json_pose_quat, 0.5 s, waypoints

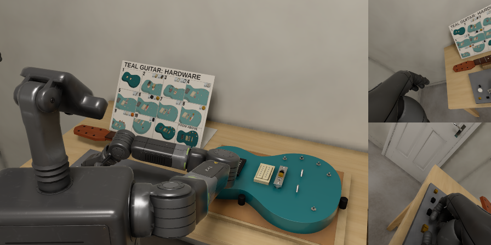R 438 60 11, 4 9 -99, 41 91 10, 10, tips 18 29 106, 18 65 108, 7 43 74, -10 40 66, -21 39 59. L 390 271 460, 1 -1 -100, -100 0 -1, 96, tips 15 12 123, 21 -106 124, 4 -106 125, -13 -107 122, -28 -104 102. Base. Camera -529 -263 817, 86 2 -51, 1 -100 -2
{"right": {"position": [0.438, 0.060, 0.011], "rotation": [0.010, 0.211, 0.976, 0.050], "gripper": 0.010, "thumb": [0.018, 0.029, 0.106], "index": [0.018, 0.065, 0.108], "middle": [0.007, 0.043, 0.074], "ring": [-0.010, 0.040, 0.066], "little": [-0.021, 0.039, 0.059]}, "left": {"position": [0.390, 0.271, 0.460], "rotation": [0.001, 0.707, -0.707, 0.005], "gripper": 0.096, "thumb": [0.015, 0.012, 0.123], "index": [0.021, -0.106, 0.124], "middle": [0.004, -0.106, 0.125], "ring": [-0.013, -0.107, 0.122], "little": [-0.028, -0.104, 0.102]}, "base": [0.000, 0.000, 0.000]}

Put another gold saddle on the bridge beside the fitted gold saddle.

{"right": {"position": [0.438, 0.060, -0.004], "gripper": 0.011, "middle": [0.007, 0.043, 0.075], "ring": [-0.010, 0.040, 0.065], "little": [-0.021, 0.039, 0.060]}, "left": {"position": [0.389, 0.270, 0.460]}}
